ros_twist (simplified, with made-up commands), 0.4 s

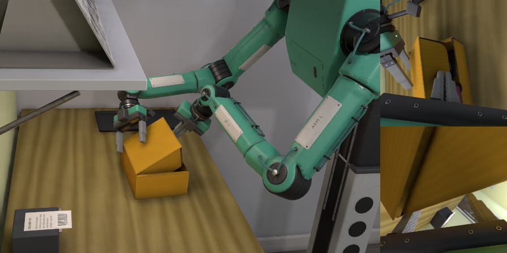R 620 -149 104, 4 82 -57, -65 46 60, 89. L 478 -143 139, 46 -39 -80, -80 22 -56, 2. Base. Camera 822 1290 862, -24 -87 -42, -97 22 9

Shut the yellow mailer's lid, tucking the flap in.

right_twist: {linear: {x: -0.011, y: 0.000, z: -0.014}, angular: {x: -0.02, y: -0.38, z: 0.26}}
right_gripper: {position: 0.085}
left_twist: {linear: {x: -0.024, y: -0.001, z: -0.089}, angular: {x: 0.00, y: 0.00, z: 0.00}}
left_gripper: {position: 0.006}
cmd_vel: {linear: {x: 0.000, y: 0.000}, angular: {z: 0.000}}
